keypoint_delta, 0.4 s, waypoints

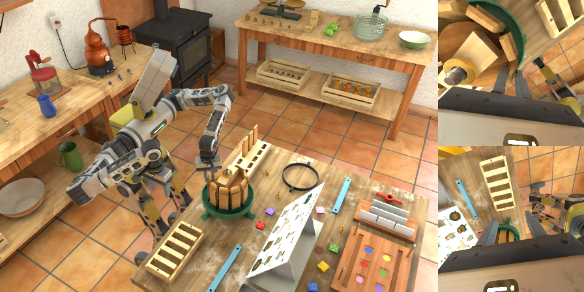R -256 1006 880, 0 100 0, -86 0 50, 58. L -77 1143 1065, 0 100 0, -100 0 -10, 19. Base. Camera 1358, -2 67 75, 100 3 0

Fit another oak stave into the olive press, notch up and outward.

R500500500 L499484500504500501495500500 B500500500
